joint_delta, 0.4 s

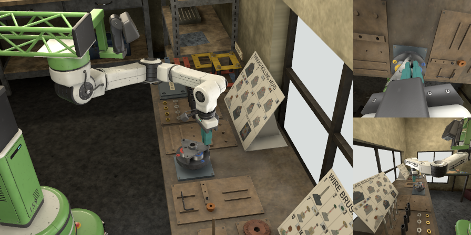R joints -63 75 85 97 -76 -97 -67, 787 100 942, 0 0 -100, 56 -83 0, 9. Torso joints 428. Base. Camera 944 -1155 1962, -17 80 -58, 98 18 -5

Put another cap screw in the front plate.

R492498502497504501511491 B500500500
